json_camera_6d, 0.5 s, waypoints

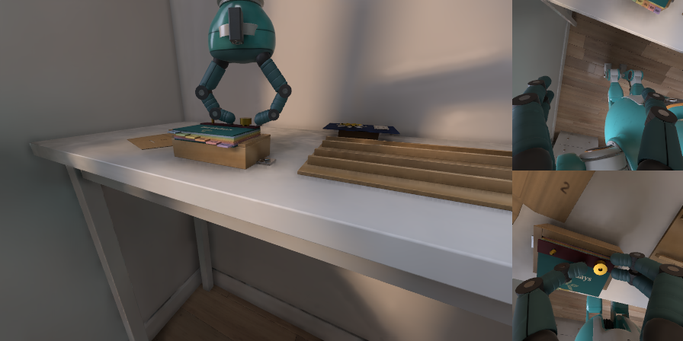R -19 -71 302, 0 94 35, 100 3 -9, 30, tips 0 -22 129, 12 24 130, -12 25 131. L -210 -151 76, 0 94 35, 98 7 -20, 126, tips 0 75 145, 12 -74 147, -12 -74 147. Base. Camera 89, 0 -94 -35
{"right": {"position": [-0.019, -0.071, 0.302], "rotation": [0.099, -0.353, 0.930, 0.995, 0.031, -0.094], "gripper": 0.030, "thumb": [0.000, -0.022, 0.129], "index": [0.012, 0.024, 0.130], "middle": [-0.012, 0.025, 0.131]}, "left": {"position": [-0.210, -0.151, 0.076], "rotation": [0.217, -0.345, 0.913, 0.976, 0.075, -0.204], "gripper": 0.126, "thumb": [0.000, 0.075, 0.145], "index": [0.012, -0.074, 0.147], "middle": [-0.012, -0.074, 0.147]}, "base": [0.000, 0.000, 0.000]}

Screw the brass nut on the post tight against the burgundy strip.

{"right": {"position": [-0.016, -0.071, 0.300], "rotation": [-0.170, -0.342, 0.924, 0.985, -0.063, 0.158], "gripper": 0.026, "thumb": [0.000, -0.023, 0.129], "index": [0.012, 0.021, 0.130], "middle": [-0.012, 0.021, 0.131]}, "left": {"position": [-0.209, -0.151, 0.076], "rotation": [0.217, -0.345, 0.913, 0.976, 0.074, -0.204], "gripper": 0.126, "thumb": [0.000, 0.075, 0.145], "index": [0.012, -0.074, 0.147], "middle": [-0.012, -0.074, 0.147]}, "base": [0.000, 0.000, 0.000]}
